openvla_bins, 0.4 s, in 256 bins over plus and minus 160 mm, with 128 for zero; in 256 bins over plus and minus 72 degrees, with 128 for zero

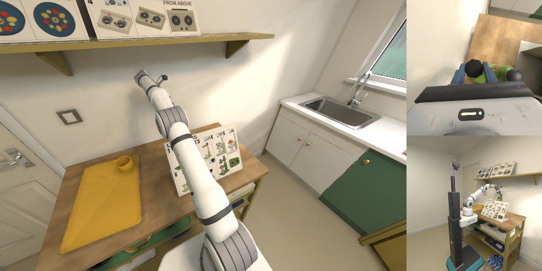R -208 -197 884, 40 37 84, 72 44 -54, 41. Base. Camera 726, 0 -78 -63

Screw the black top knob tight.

127 130 130 128 128 129 122 128 128 128
